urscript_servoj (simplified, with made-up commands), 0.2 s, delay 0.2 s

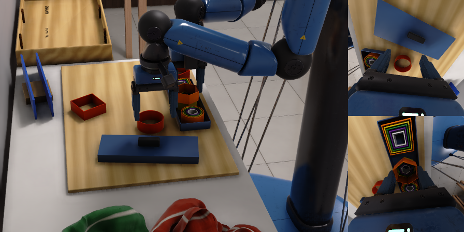R joints -43 -6 112 0 -106 -47, 309 0 799, 0 0 -100, -100 0 0, 58. L joints -11 0 110 0 -110 -79, 422 149 823, 0 0 -100, 100 0 0, 78. Torso joints 673. Base. Camera 611 1307 1550, -17 -83 -53, -98 19 2
right: servoj([-0.7537, -0.1054, 1.9495, 0.0012, -1.8422, -0.8166])
right: rq_move(96)
left: servoj([-0.1928, -0.0016, 1.9157, -0.0007, -1.9135, -1.3750])
left: rq_move(43)
set_torso([0.673])
set_base([0.000, 0.000, 0.0000])

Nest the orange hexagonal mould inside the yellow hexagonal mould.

right: servoj([-0.7534, -0.1141, 1.8836, 0.0011, -1.7669, -0.8174])
right: rq_move(103)
set_base([0.000, 0.000, -0.0002])
